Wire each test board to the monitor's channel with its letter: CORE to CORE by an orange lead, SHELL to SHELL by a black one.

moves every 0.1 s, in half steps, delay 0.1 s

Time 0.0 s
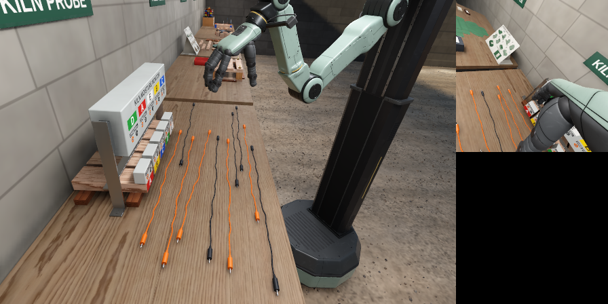C533 R511557430500600500413500450115t519487648i527625649m505626650r484626645e579569473

hold
Rm500498500
Ri497500500m500477498r500488501
Ri495500500m501448482r500451492
Ri493500499m502435455r502430465
Rm502453449r503439438
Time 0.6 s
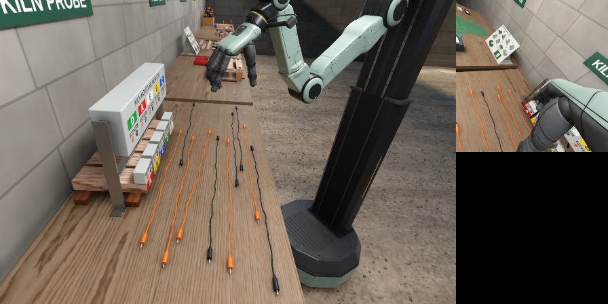C533 R511557430500600500413500450099t519487648i524624649m506586640r483593643e579569473

Rm502479463r504471444
Rm501495485
Rm501498492
Ri500501500m500500495
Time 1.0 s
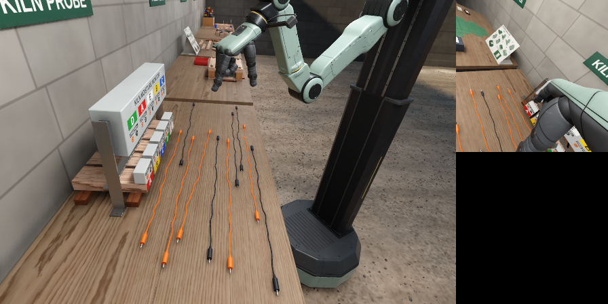C533 R511557430500600500413500450081t520487647i520621650m508553595r487548581e579569473

R497502506t500503501i500497500m500500496
R492504515502500502500t500507501i500494500
R485508531504500504500t500510501i500491500
R479512548507500507500t500511500i500490500
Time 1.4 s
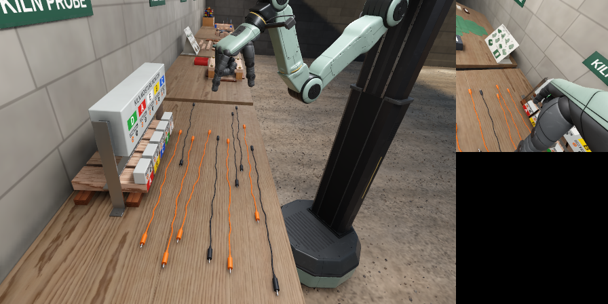C533 R510558432499600501413500450073t520492649i520616650m508552590r487548580e579570474

R475518566509500507500t500510500i500490500
R474524578511500507500t500510500i500489498
R477528582513500507500t500510500i500489492
R483530583515500506500t500510496i501490487
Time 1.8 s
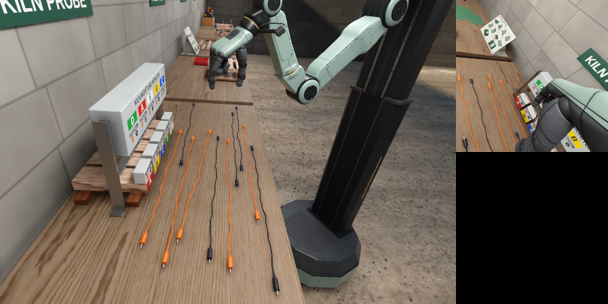C533 R504562448493599508413498450053t520505649i520602649m508552590r487548580e579573481

R489534583515500506500t500511488i501491483
R495536584514500505500t501510484i502491488
R499538584513500507500t502508484i502491494
R501540583513500507500t502508490i502490498
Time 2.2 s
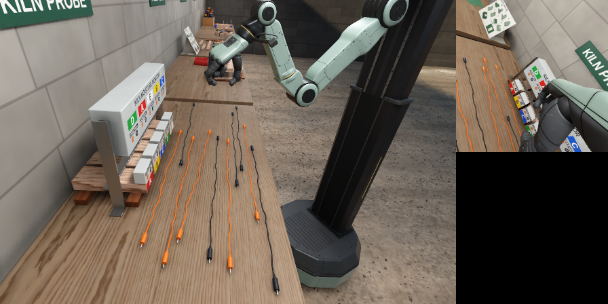C533 R502570467489598519414500450032t521519636i522588631m508552590r487548580e582579490

R501542583513502507500t501509496i501493500
R501544583515502508500t500510499i500495500
R499548582515500508500i500496500
R497548582513500507500t500505500
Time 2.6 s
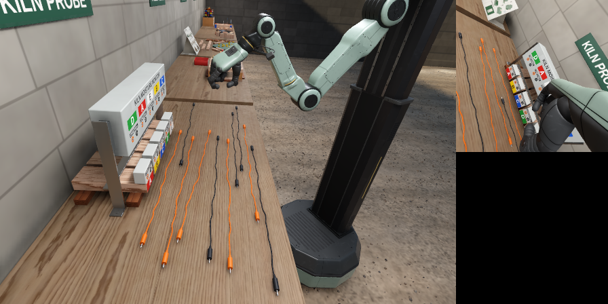C533 R502579486483594529413500450017t522530629i523580631m508552590r487548580e590587499

R496550580513500507500t500501500
R492552578513500507500t500501500i500499500
R489548569512500505500t500503499
R488542559510500505500t500501499i500498499r500500499
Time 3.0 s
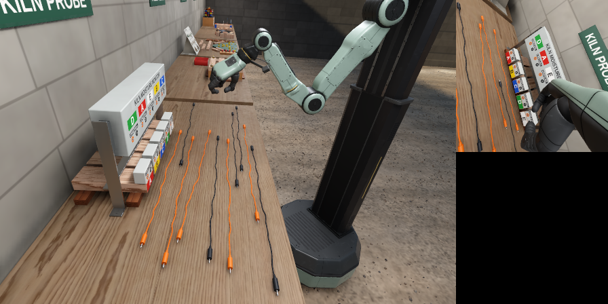C533 R500590504478590537413500450013t522533629i523577630m508552590r487548580e600593506

R487530545508500505500t501506497i501493497m500500497r500500497
R491520529506500505500t500501500i500499500m500501500r500500499
R497510514t500504499i500497499m500500499r500500499
R500504504t500499502i499504502m500500502r500500501
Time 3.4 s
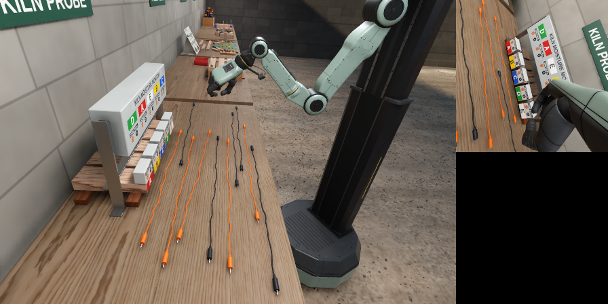C533 R498596513476588541414500450007t522537628i524574629m508553588r487548578e604595510

R500500500t500499501
hold
hold
B500500503
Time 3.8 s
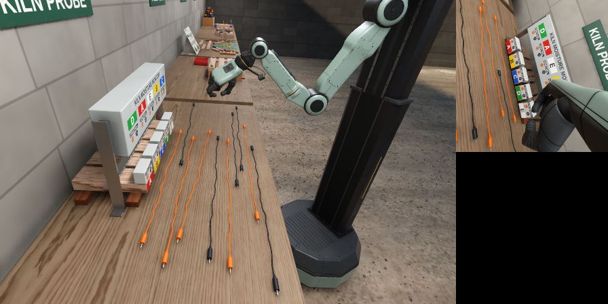C533 R498597513475588542414500450009t522536629i523577631m508552590r487548579e604596510

B500500512
B500500525
R500500496 B500500537
B500500546
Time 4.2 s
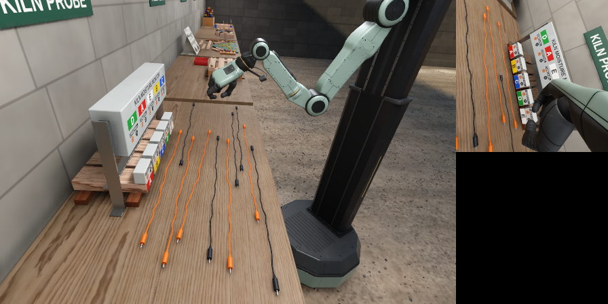C533 R498597505473588540416500445009t522536629i523577631m508552590r487548579e605596508

B500500553
B500500557
B500500559
R501500498 B500500558
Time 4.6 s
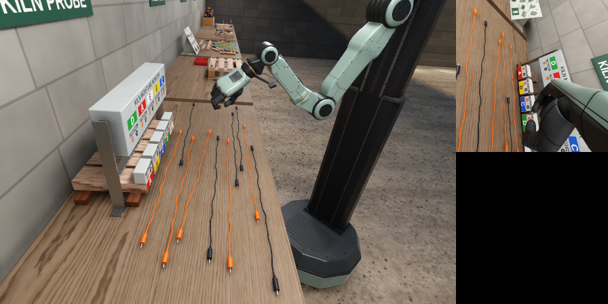C533 R503597477467588535426500432009t522536629i523577631m508552590r487548579e608596498

B500500555
B500500548
R501500503 B500500540
B500500530
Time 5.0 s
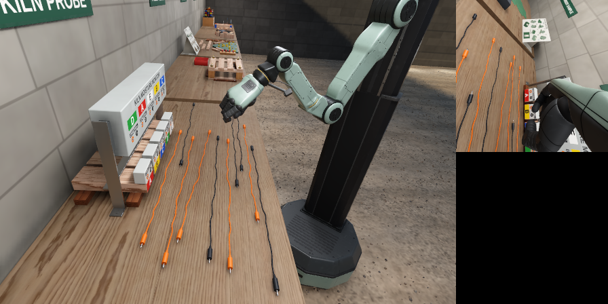C533 R513597451462587530438500421009t522536629i523577631m508552590r487548579e612596489

R498500504 B500500519
B501500507
R498500503 B508500500
R499500502 B519500499
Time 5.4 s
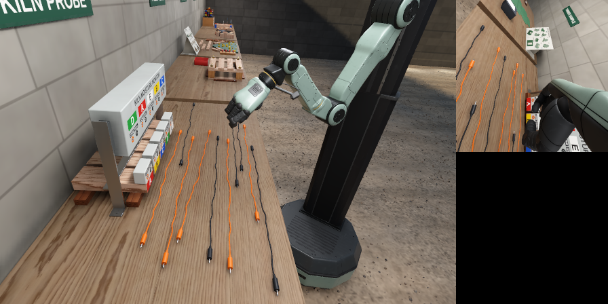C533 R516596444460587528442500419009t522536629i523577631m508552590r487548579e614596485

B531500500
B541500500
B549500500
B553500500
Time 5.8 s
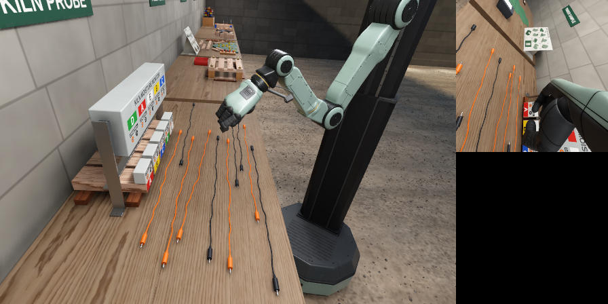C533 R507596432460588528442499419009t522536629i523577631m508552590r487548579e607596476

B553500501
B551500501
B545500501
B537500500
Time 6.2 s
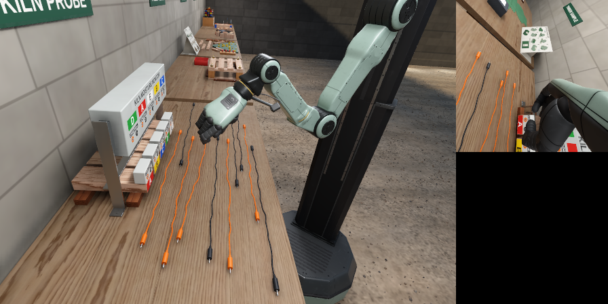C533 R493597413461588528442500418009t522536629i523577631m508552590r487548579e594596456

B527500500
B514500500
B504500499
B499500494
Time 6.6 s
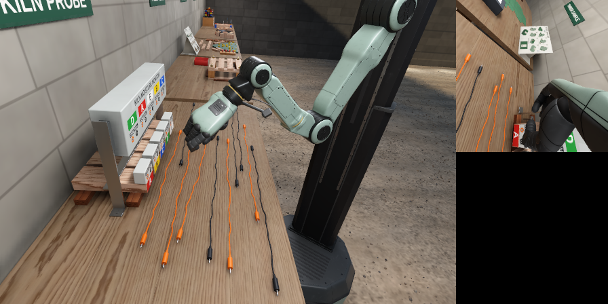C533 R487597405461588528442500419009t522536629i523577631m508552590r487548579e586596446

B499500486
B500500478
R496502500 B500500471
B500500465
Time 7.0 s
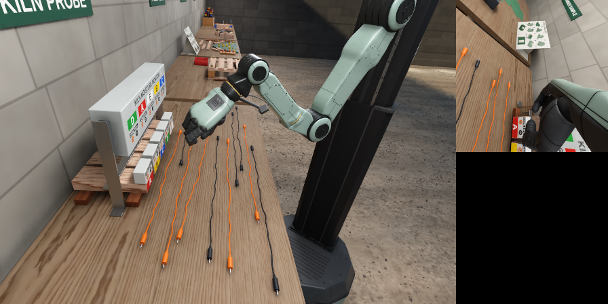C533 R485597413462588530438500421009t522536629i523577631m508552590r487548579e585596449

B500500459
B500500454
B500500449
B500500444
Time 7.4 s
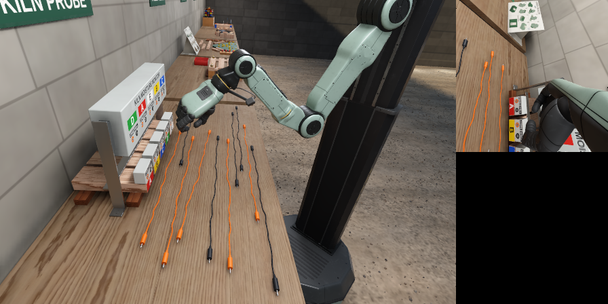C533 R477596434466588534428500430009t522536629i523577631m508552590r487548579e581596455

B500500440
R499500502 B500500437
B500500436
B500500434
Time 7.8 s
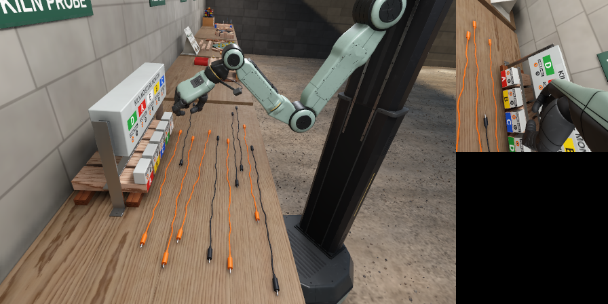C533 R470597465473588540417500445009t522536629i523577631m508552590r487548579e578596466

B500500433
R500500500 B500500433
B500500434
B500500436
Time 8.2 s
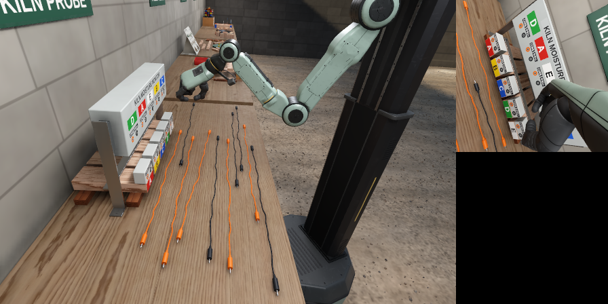C533 R470597499482588545407500463009t522536629i523577631m508552590r487548579e576596478

B500500439
B500500441
B500500445
B500500450
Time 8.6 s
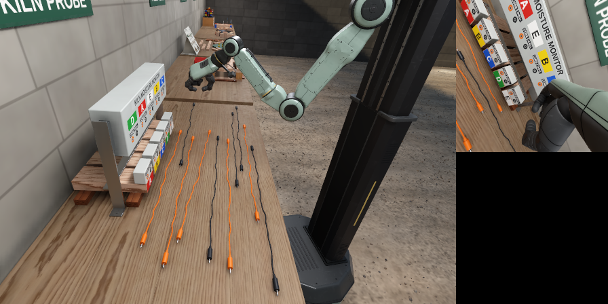C533 R477597530491588547402500481009t522536629i523577631m508552590r487548579e576596490

B500500455
R499500498 B500500460
B500500466
B500500474
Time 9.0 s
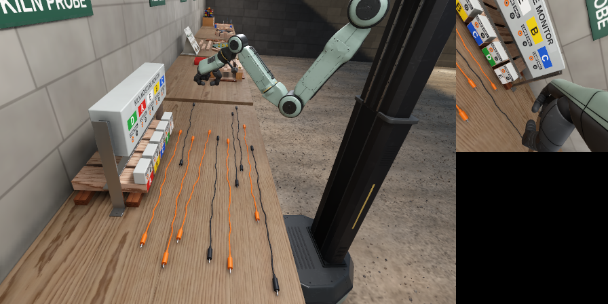C533 R485597552497588548400500495009t522536629i523577631m508552590r487548579e578596499

B500500480
R499500498 B500500487
R498500496 B500500494
hold
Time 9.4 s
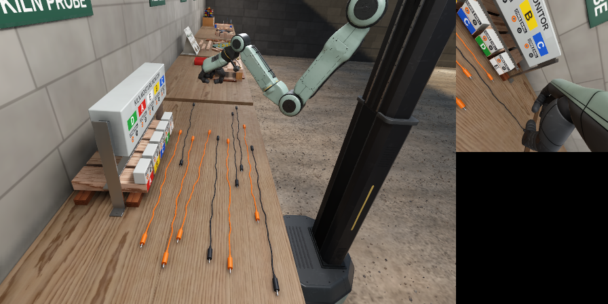C533 R489597560500588548400500500009t522536629i523577631m508552590r487548579e579596503

hold
hold
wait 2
R500506500
R500516500e500516500
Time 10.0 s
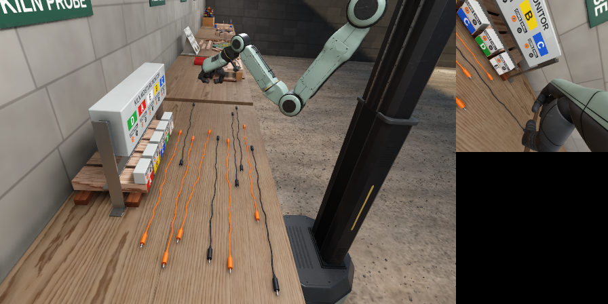C533 R489597559500588548400500500009t522536629i523577631m508552590r487548579e579596503

R500530500e498532501
R500540500e500542500
R500548500e504544498
R500550500e504544498
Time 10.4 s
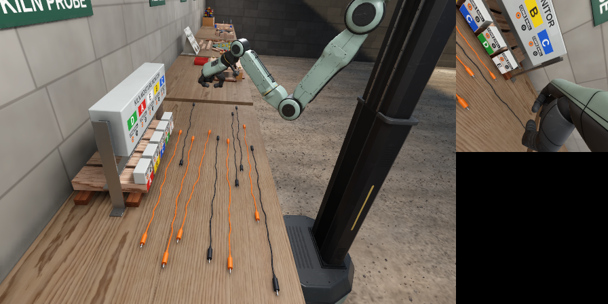C533 R488603559500588548400500500009t522536629i523577631m508552590r487548579e579602503

R500546500e502542499
R500540500e500540500
R500540500e500540500
R500538500e500540500
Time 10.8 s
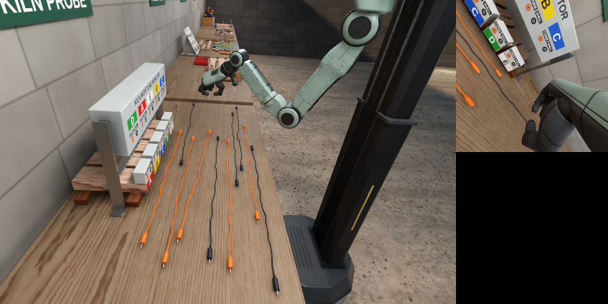C533 R489614559500588548400500500009t522536629i523577631m508552590r487548579e580611502

R500538500e500540500
R500538500e498540501
R500538500e498540501
R500538500e500540500
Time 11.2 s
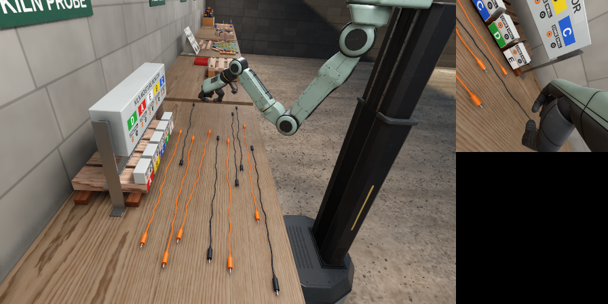C533 R489622559500588548400500500009t522536629i523577631m508552590r487548579e580620502

R500538500e500540500
R500536500e498540501
R500526500e493536503
R500512500
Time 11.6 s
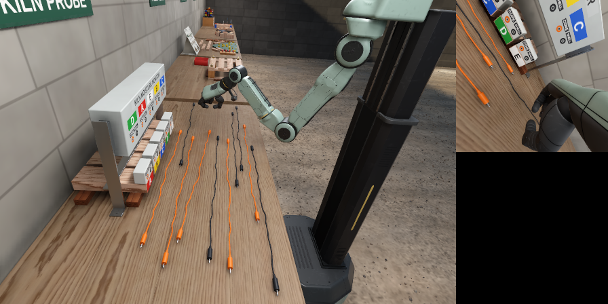C533 R489631559500588548400500500009t522536629i523577631m508552590r487548579e580629502

hold
hold
hold
hold
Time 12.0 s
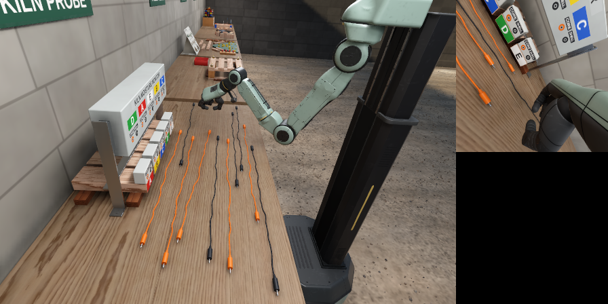C533 R488632559500588548400500500009t522536629i523577631m508552590r487548579e579631503

hold
E512502
E538505
E568509
E586512
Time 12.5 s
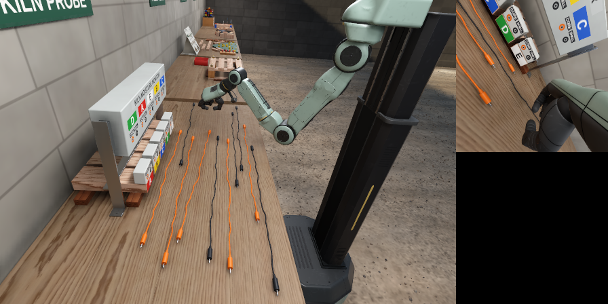C533 R489632559500588548400500500009t522536629i523577631m508552590r487548579e579631503

E584512
E561509
hold
hold
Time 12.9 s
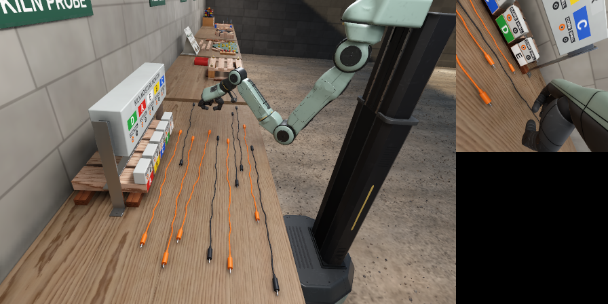C533 R489632559500588548400500500009t522536629i523577631m508552590r487548579e579631503

hold
hold
hold
hold
R496500488496500500500
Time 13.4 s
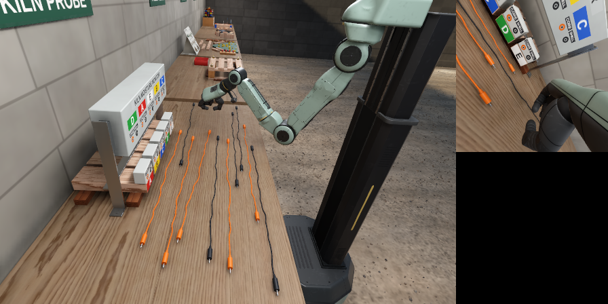C533 R489632559500588548400500500009t522536629i523577631m508552590r487548579e579631503

R493498476492500500500
R485496456484500500500
R480496437476500499500
R474498423472500501500
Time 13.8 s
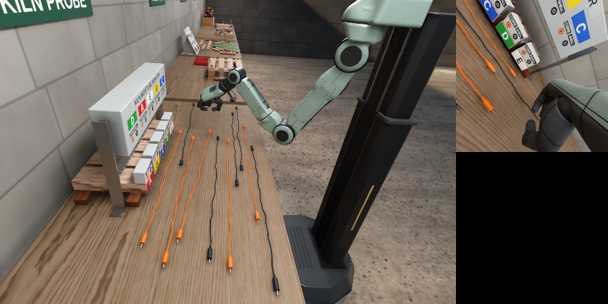C533 R487632554500591542400500500009t522536629i523577631m508552590r487548579e578631502

R472500415470500501500
R472502411468500499500
R470504411466500499500
R470508411466500501500
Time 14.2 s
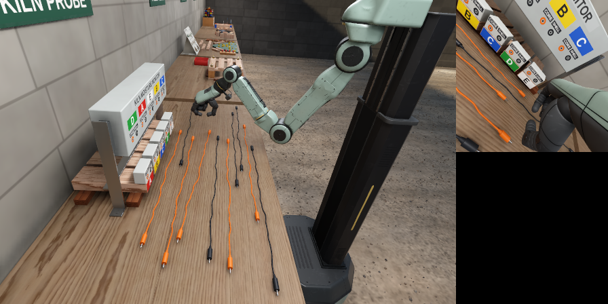C533 R481632534500598521400500500009t522536629i523577631m508552590r487548579e573629501

R470512411466500501500
R472516411466500499500
R472518411466500501500
R470520413466500501500
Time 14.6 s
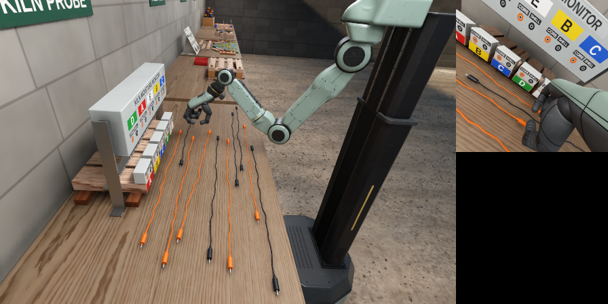C533 R474635513500600496400500500009t522536629i523577631m508552590r487548579e570628498

R470524411466500501500
R470528411466500501500
R472532413468500501500
R474530421470500501500
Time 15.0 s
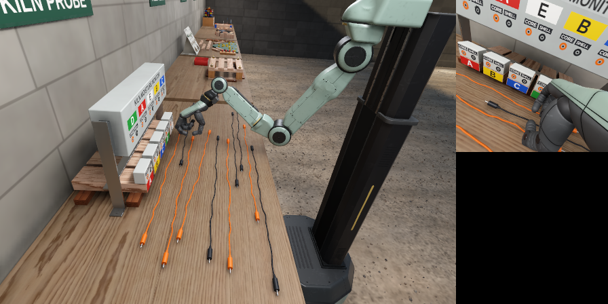C533 R468640492500596471400500500009t522536629i523577631m508552590r487548579e570629494

R478528431474500501500
R485522452482502502500
R491514470488502502500
R494506486
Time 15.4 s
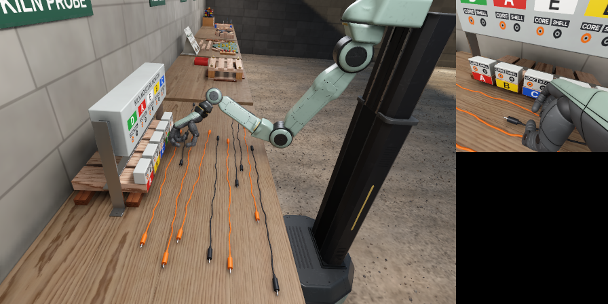C533 R463646477501589454400501500009t522536629i523577631m508552590r487548579e571629491

hold
hold
hold
hold
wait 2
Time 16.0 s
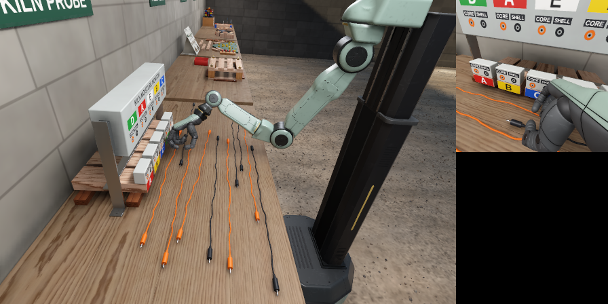C533 R462646475500588452400500501009t522536629i523577631m508552590r487548579e571630491

R500508490500498500500
R501520480500496500500
R503534468500494500500
R503540462498494500500
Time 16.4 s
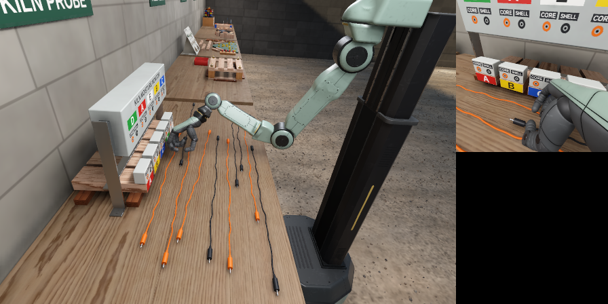C533 R462649472501588452400500499009t522536629i523577631m508552590r487548579e572630490

R501540470
R500532482500498502500t500502500i500498500
R500522494t500505500i501495500
R500514498500500500500
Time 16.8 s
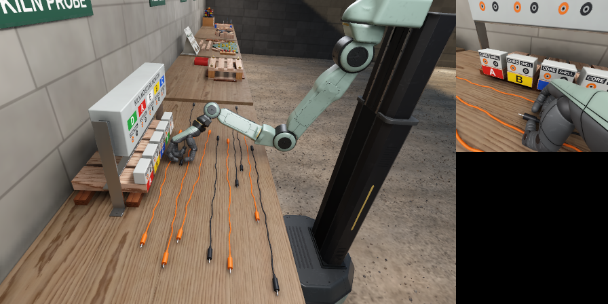C533 R463657466502587451400500496008t522537629i523576631m508552590r487548579e574631488

R500508500t500503500i501495500
Ri500495500
Ri500495500
Rt500498500i500499500
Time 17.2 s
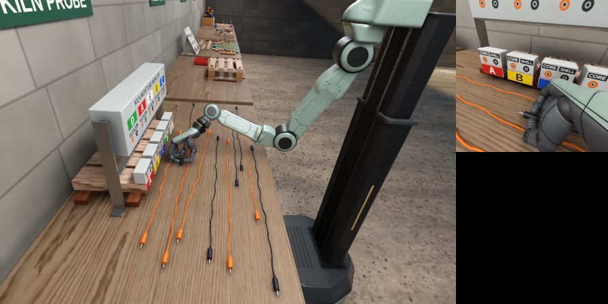C533 R463658466502587451400500496002t523541629i524570631m508552590r487548579e574631488

Rt500505498i501494497m500500498r500500499
Rt501511495i502489494m500499496r500500497
Rt501514493i503486492r500500496
Rt501514494m500500496
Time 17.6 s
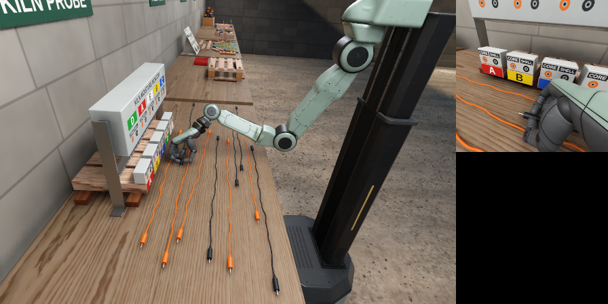C533 R463658466502587451400500496000t523541628i525568630m508552587r487548577e574631488

Rt501513494i502488493m500500496r500500497
R500498500t501512495i501489494m500500496r500500497
R500492500m500500496r500500497
R500480498t501510496i502491496m500500496r500501497
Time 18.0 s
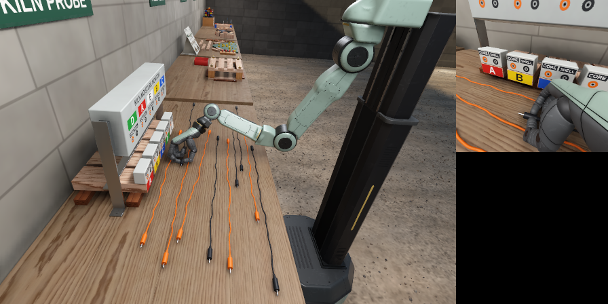C533 R463658466502587451400500496000t522542628i525568630m508552582r487548573e574631488

R500468498500504500500t501506498i501494498m500500496r500501497
R500460492500510500500t500505498i500495498m500500496r500501497
R500456486500516500500m500501497r500501497
R501458478500524498500t501505498
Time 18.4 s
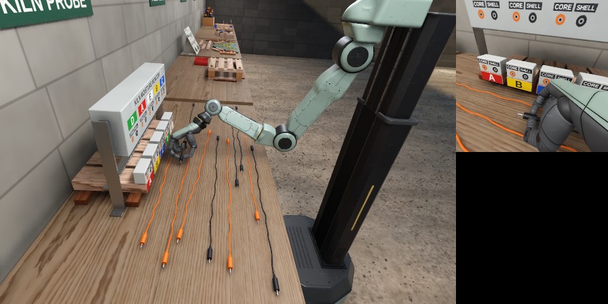C533 R463651465499587451400500501000t522542629i525568631m508552577r487549570e574631487

R501464474500530498500t501506497i501493496m500502499r499502499
R499470472500532500500t501507497i501492496r499502499
R499474472500534500500t501508496
R501478472500534498500t501509496i502491495
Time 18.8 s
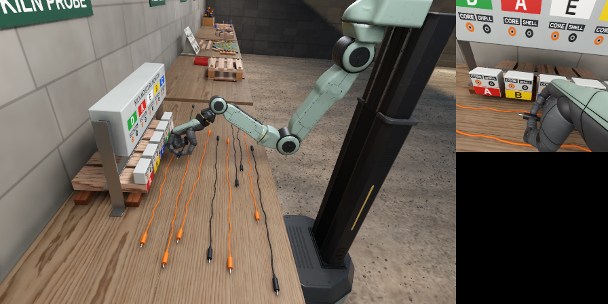C533 R462643459489587453403501524000t522541628i524568631m508554576r486552568e576632483

R501482470500534498500t502510495i502490494
R499486470500534498500
R499488470500534500500t502511495
R499490470500534500500i502490495
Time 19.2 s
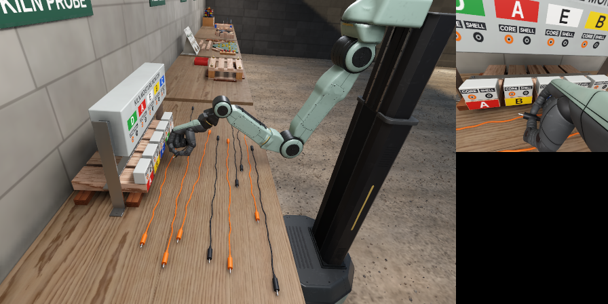C533 R461639453478587457413502549000t522542628i525567631m508554576r486552567e577633477

R499494470500534498500
R499496470500534498500
R499496470500534498500
R499498470500534498500
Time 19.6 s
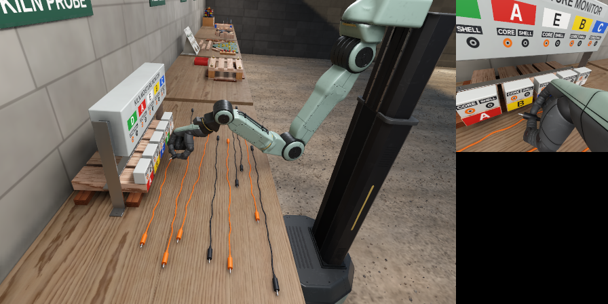C533 R461638447468587464429503570000t522542628i525568631m508554576r486552567e576632471

R499498468502534498500
R499498468502534498500
R499500470500534498500
R499500470500534500500
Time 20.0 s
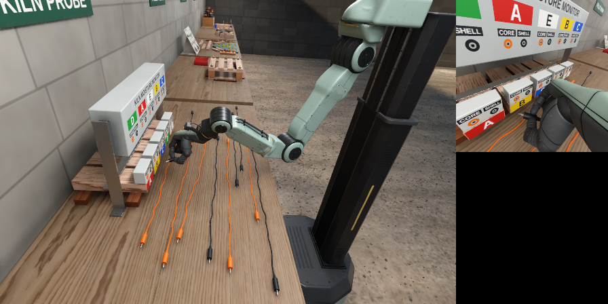C533 R460638441460588474450503587000t522542628i525568631m508554576r486552567e572629463

R499500470500534500500
R497500468500534498500
R497498468500534498500
R497496468500534498500
